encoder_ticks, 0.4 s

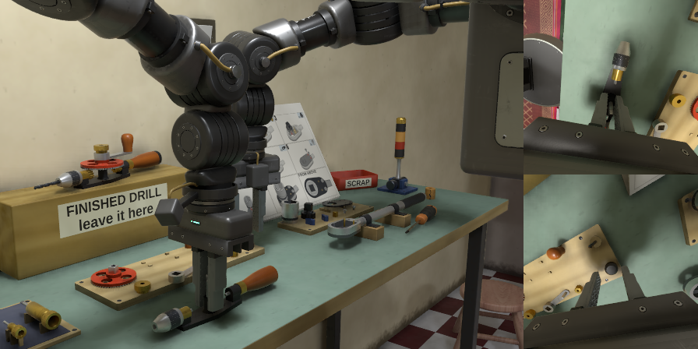R joints 92 0 -113 69 -68 9 -5, 588 -43 753, 0 0 -100, -25 -97 0, 38. L joints 95 18 -121 110 -63 -6 89, 464 164 729, -1 4 -100, 100 -1 -1, 13. Torso joints 637. Camera -28 627 1033, 64 -74 -20, -76 -65 0
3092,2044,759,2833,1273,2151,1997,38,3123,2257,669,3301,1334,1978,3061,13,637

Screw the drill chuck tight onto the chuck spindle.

3091,2043,758,2832,1273,2152,1996,38,3121,2256,668,3300,1335,1977,3060,23,636
